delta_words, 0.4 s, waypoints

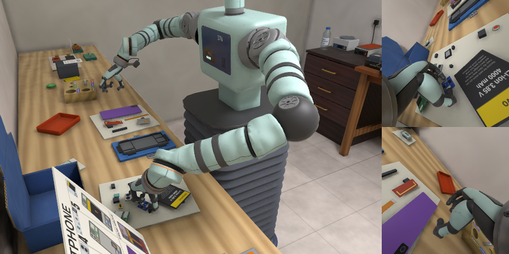R -333 485 1184, 0 100 1, -89 1 -45, 25, tips 13 13 91, 14 64 92, 5 37 62. L -128 581 607, 0 100 -1, 86 0 -52, 15, tips 14 -20 91, 15 -58 92, 5 -37 56. Base. Camera 585, 0 49 87, 100 1 0

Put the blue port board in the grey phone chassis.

R right 0 open 1t500500500i500500501m500500500 L up 25 away 15 cw 4 close 15t500497499i501503499m500500499 B501499500
